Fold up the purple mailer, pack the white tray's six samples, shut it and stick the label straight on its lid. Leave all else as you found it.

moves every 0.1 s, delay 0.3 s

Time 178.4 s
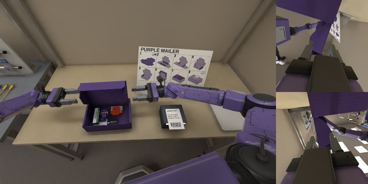C552 R489623343401505488512512401050e605588302 L419621339600500508492513599058e385573268 E484552

R507503485538485489500 L498482504461500496500
R506503486538485489500 L499482505462500496508
R505503487538485490500 L505482505464500497500e503486501
R504503487538483491500 L510484505468500498507e504484502
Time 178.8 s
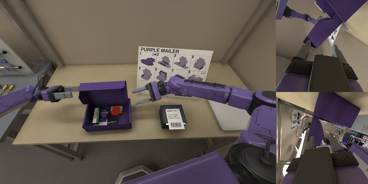C552 R491624337406525479532552421050e607583301 L418614341600501508493556582075e384570268 E484552

R504503487537482492500 L510489503478500499500
R503502488536480492500
R501502489535479492500
R499502490534477492500e498497503
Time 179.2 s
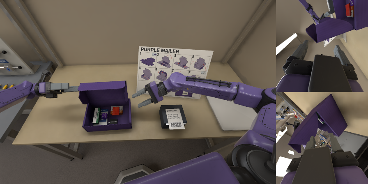C552 R493625332414546479551576459050e609578300 L419608342600500508496586550090e385566269 E484552

R498502490533475493500
R498502491532473494500
R497502492531472494500
R496502492530471494500
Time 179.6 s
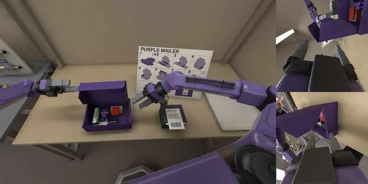C552 R494626328424562483562578508050e609575300 L420607343600500508496591542090e385564269 E484552

R494502492528470493500 L500500500
R493502493527469493500
R492503494526468493500
R492504494526467493500e481499516
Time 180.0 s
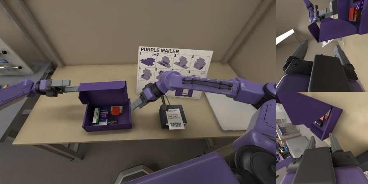C552 R493627325434574485556561556050e606575303 L420607343600500508496591542090e385564269 E484552

R492505495526467493500e481501515
R492507495525468493500e482501514
R493516496523472494500e482503512
R495525496519476494500e485507510
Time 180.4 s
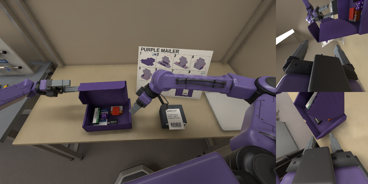C552 R491628323446583488531534589050e601573308 L420607343600500508496591542090e385564269 E484552

R497522497512485496500
hold
hold
R500500500
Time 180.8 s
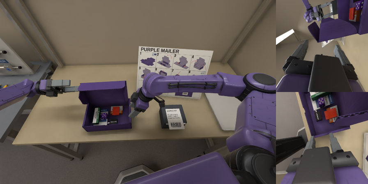C552 R488633322456590495498505600050e595575313 L420607343600500508496591542090e386564269 E484552

hold
hold
hold
hold
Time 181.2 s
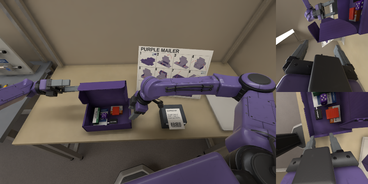C552 R488635321458591497492500600050e593575313 L420607343600500508496591542090e385564269 E484552

hold
L499500500
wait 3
R501504500 L506499499501500499500
R502508501 L513499499503500499500
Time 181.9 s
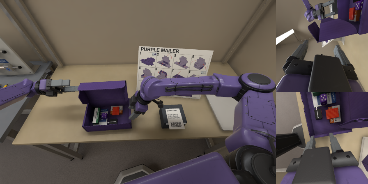C552 R488635321458591496492500600050e593575313 L420607343600500508496591542090e385564269 E484552

R502512501 L527499501
R501512501 L536499502
R500511500 L533500500
R500509500 L521501497
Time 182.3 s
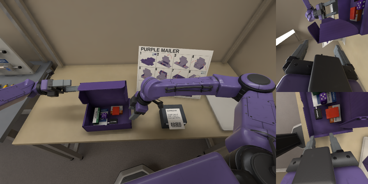C552 R488637322458591496492500600050e594576313 L422606343600499508497590544090e386564269 E484552

R500506499 L509503493502500501500
R500506499500500500500 L503504490505500501500
L501504489509500501500
L500504488511500501500
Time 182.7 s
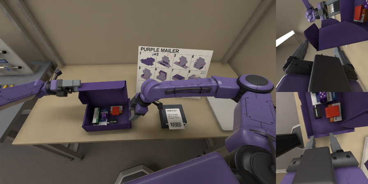C552 R488640322457590497492500600050e593577314 L432606343600499508497590544090e387560270 E484552

L501503488512500501500
L500503488513500501500e496494495
L500504488513500501500e497494496
L500504488513500501500
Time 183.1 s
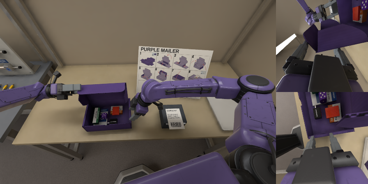C552 R488640322456590497492500600050e594577313 L433608339600500508496584554090e386558268 E484552

L501505488513500501500
L501505488512501501497
L501506488512501501500
L501506488512501501500
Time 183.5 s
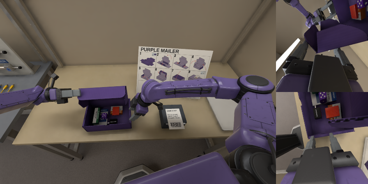C552 R488640322456590497492500600050e594577313 L433609334600500508495575566090e384556266 E484552

L501506488512500501500
L501507488512500501500
L500507489512500501500
L500508490512501501497
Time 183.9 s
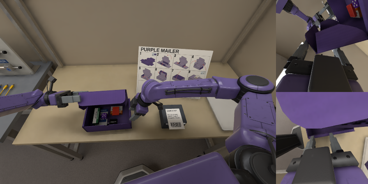C552 R488640322456590496492500600050e594577313 L434611330600499508494563577087e383555264 E484552

L500508490512501501500
L501509490512501501500
L501509490512500501500
L501510491512500502500
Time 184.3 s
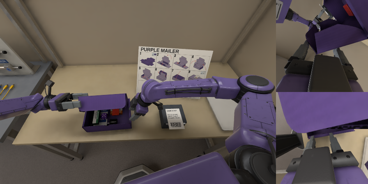C552 R488640322456590496492500600050e594577313 L434613326600499508493550586084e381555262 E484552

L500510491512500502500
L500511492513500502497
L500512492515500501500
L500514494518500502491
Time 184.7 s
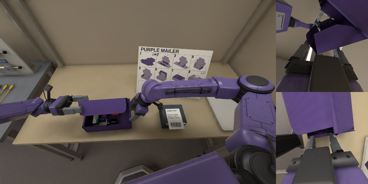C552 R488640322457590496492500600050e594577313 L434616323600499508493536593084e380556261 E484552

L500515494519500502500e500508503
L500516495520501502493e501507503
L500516496519501502500
L500516496519500502493
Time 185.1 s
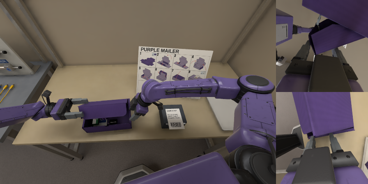C552 R488640322456590496492501600050e594577313 L434620320600499508492517598076e379557260 E484552

L500517496518500502500
L500517496517499502500
L500517497516499502500
L500516498513499502500
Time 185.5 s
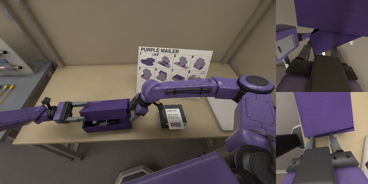C552 R488640322457590496492501600050e594577314 L435625318600499507493493599067e378560261 E484552

L500511498505499501507
L500506499495499500510
L500502498488499500504
L501501498485500500497
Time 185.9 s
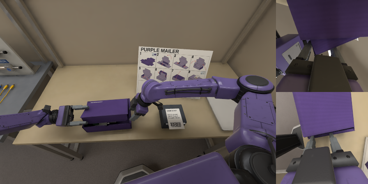C552 R488640322457590496493500600050e594577314 L435630316600499507493473596066e378564261 E484552

L501500495482500499505
L501500494480500499514
L501505493484500499500
L500511493
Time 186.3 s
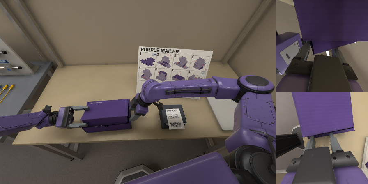C552 R488640322457590496492501600050e594577313 L435630314600500508492484598077e378563260 E484552

L500517493
L500518494
L500513497
hold
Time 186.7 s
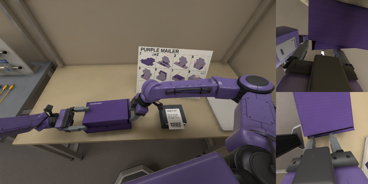C552 R488640322457590496492501600050e594577313 L435632312600499508492499600089e377563259 E484552

hold
L500502500
hold
R500504500 L500499500
R499497501501497499500 L500485498499499500500e498486495
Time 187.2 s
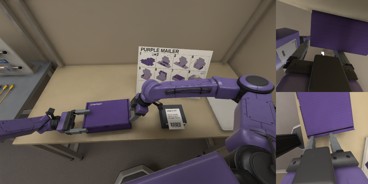C552 R488640322457590496492501600050e594577313 L435636311600500508492499600089e378566260 E484552

R496489502501495498500 L500469496499498500500e495472487
R482487501502495492500 L500455496500496500500
R467489499503498485500e443486529 L500454495
R455495497503500480500e422482533 L500468496500498500500
R453499497503500478500e415482526
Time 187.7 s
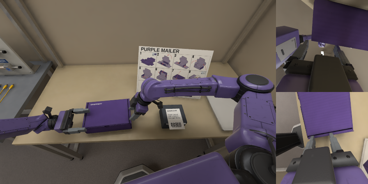C552 R487638322458591495489501599050e593577313 L436629310600500510490500600088e377561258 E484552

R464504498503500478500
R480511498503500479500
R493513499502500486500
R499510499501500493500
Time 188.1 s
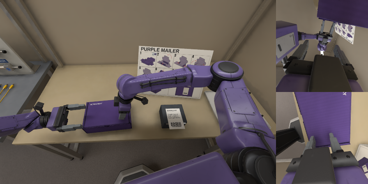C552 R473636321480598497488500599050e571571323 L436619309599500512488500599088e375552251 E484552

hold
R501501500
R504484503
R511468507500500501497e515483498
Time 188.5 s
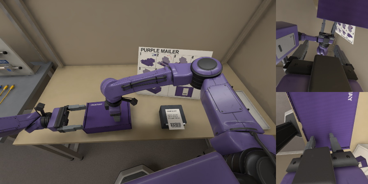C552 R469640321496600500488500599050e554568325 L436620309599500512488500599088e375553252 E484552

R525463516500500501497e529483497
R539474524500500500485e539493496
R548484531e547498494
R549490532e545500492
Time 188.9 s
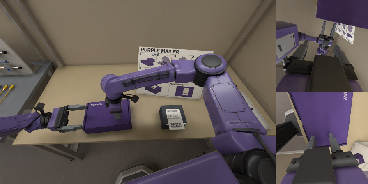C552 R472633322496600500488499599047e555564324 L436619309599500512488500599088e376552252 E484552

R535494523
hold
hold
hold
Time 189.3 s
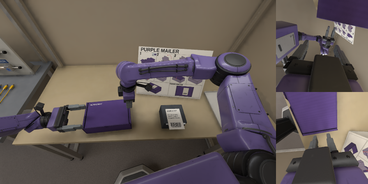C552 R487627332496600500488500599032e570562322 L436619309599500512488500599088e375552251 E484552

L499500500
hold
B497500495
B491500485
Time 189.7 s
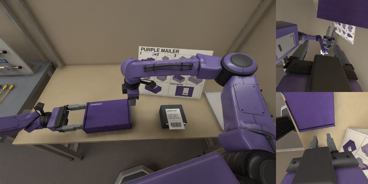C552 R489627334496600500488500599032e574562322 L436619309599500512488500599088e375552252 E484552

B484500474
R503499498 L503499499500500500500 B478501465
B472501457
B466501448
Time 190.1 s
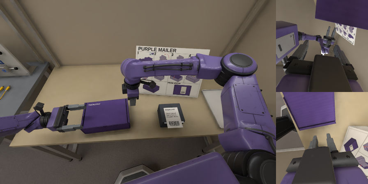C553 R489627334497600499488500599032e573562323 L436619308599500512488500599088e375552250 E484552

B461502441
R500499499 B457502431
L501499499 B454503424
B451503420
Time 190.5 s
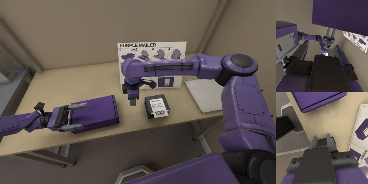C553 R489627334496600500488500599032e571562324 L436619309599500512488501599088e374552250 E484552

R501500500 B450503416
B449503416
B450503415
B451503417
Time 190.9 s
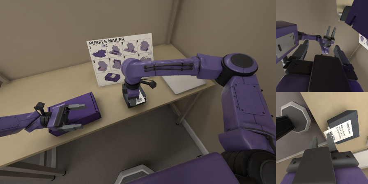C552 R490627334496600500488500599032e570562326 L436619309599500512488500599088e373552250 E484552

B454503420
B457503425
B461503432
B465502441
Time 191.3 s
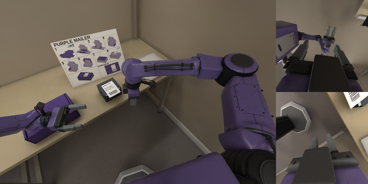C552 R490627334496600500488500599032e570562326 L436619309599500512488500599088e373552251 E484552

R498500500 B470502451
B476501461
L498500500 B483501471
B490501483
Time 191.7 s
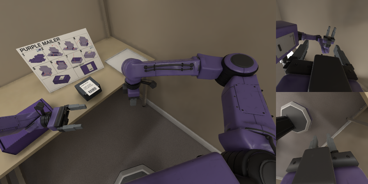C552 R490627334496600500488500599032e572562324 L436619309599500512488500599088e374552252 E484552

R498501501
hold
L499501500
hold
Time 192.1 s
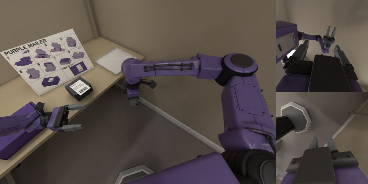C552 R489627334496600500488500599032e574562322 L436619309599500512488500599088e375552252 E484552

hold
hold
hold
hold
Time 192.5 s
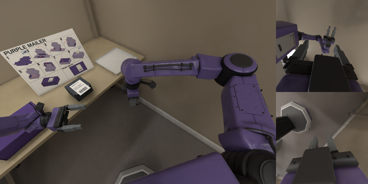C552 R489627334496600500488500599032e574562322 L436619309599500512488500599088e375552251 E484552

R516498508500503499500 L501501506504492510500
R534495517500507499500 L501502512508483521492
R548492523500510498500e535497487 L501502517511477530500
R551492524500510498500e537501485 L500502518512476532493
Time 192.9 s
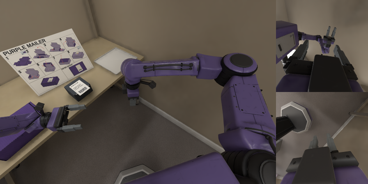C552 R489627334496600500488500599032e574562322 L436619309599500512488500599088e375552251 E484552

R550492524500510498500 L499502518512476532500
R546494524500510498500 L496503518511476530492e503474470
R532495517500507498500 L495502513509481524500e499486474
L496501508506487518500
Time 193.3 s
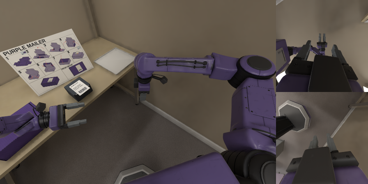C552 R504625342498600500499500600032e584562318 L436620315588528539466480592073e376540245 E484552

L497501505504491512500
L498501505503492510500
L500501506504492509500
L502500506504493509500e468560463
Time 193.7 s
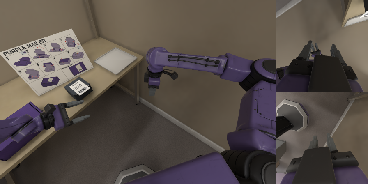C552 R515623347499600500506500600032e592562314 L435621319567544560456459580065e377533235 E484552

L506500502503495509493e465585455
L498500502503493510500e474587457
L491500503503491511500
L488500506504490511500
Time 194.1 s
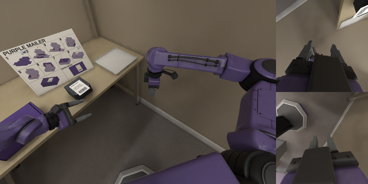C552 R515623347500600500506500600032e592561314 L435621321556548567454451574065e370542227 E484552

L493498508504491511500
L497498507504491510500
L497499507505489513492
L496499510507484519500
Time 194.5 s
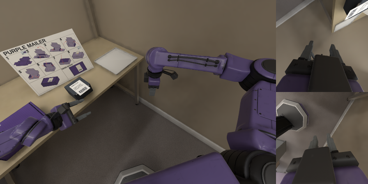C552 R515623347500600500506500600032e592561314 L434621322543552574454442567058e364565217 E484552

L494497514510479526493
L494495517512476529500e515487570
L494494519512474530493e526484584
L495495519511473530500e540481593
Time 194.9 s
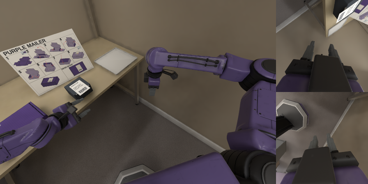C552 R515623347500600500506500600032e592562314 L432621325522553582456430557043e364566221 E484552

L494497520510471529493
L494500523509469528500
L494505529508467524495
L495512539507464518500
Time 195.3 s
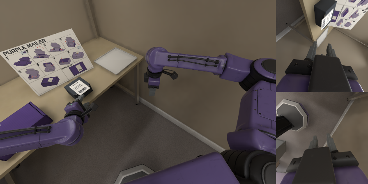C552 R515623347500600500506500600032e592561314 L430619332478541588470411534029e371561247 E484552

L493523543505466511500
L490536540504473506500
L488540529502482503500
L490529516
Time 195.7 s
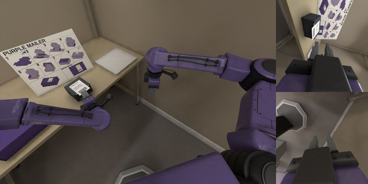C552 R515623347500600500506500600032e592561314 L427621343437522574485402516024e396557276 E484552

L494513506
hold
hold
hold
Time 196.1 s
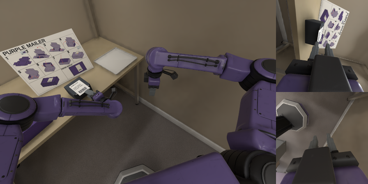C552 R515623347500600500506500600032e592561314 L424633353422517560486402510024e412570286 E484552

L490511508501500503500
L481520515503500506497
L476521518503500506500
L479512516
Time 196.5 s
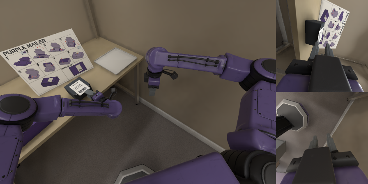C552 R515623347500600500506500600032e592561314 L424633353422517560486402510024e412570286 E484552

L482504514501500501500
L483501513e490509495
L487500510
L492500506
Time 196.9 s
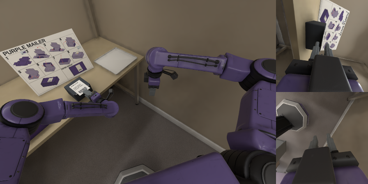C552 R515623347500600500506500600032e592561314 L417639358421511560492401507021e412577285 E484552

hold
hold
hold
L500500500500500500479
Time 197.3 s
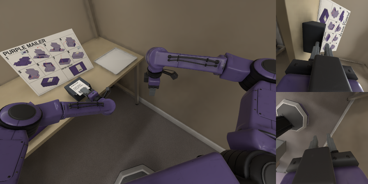C552 R515623347500600500506500600032e592561314 L412639362420511560492401507021e410579284 E484552

hold
hold
hold
L500499499
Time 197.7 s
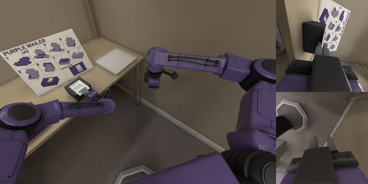C552 R515623347500600500506500600032e592561314 L412639362420510560492401507000e410579285 E484552

L501495499
L503487497
L507476494
L511465491
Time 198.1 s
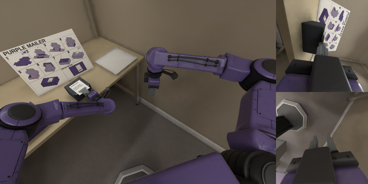C552 R515623347500600500506500600032e592561314 L412639362420510560492401507000e410579284 E484552

L515457490
L513461491500500500500
L508475494
hold
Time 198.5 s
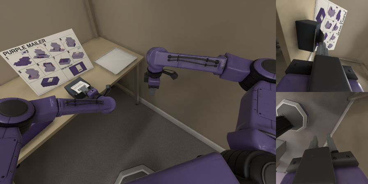C552 R515623347500600500506500600032e592561314 L415630360421511560492401507000e409573285 E484552

hold
hold
B500500501
B502500506
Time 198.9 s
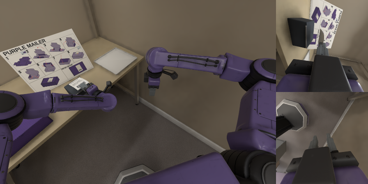C552 R515623347500600500506500600032e592561314 L417622358421511560492401507000e408565284 E484552

B505500515
B509500527
B512500536
L498501500 B516501546
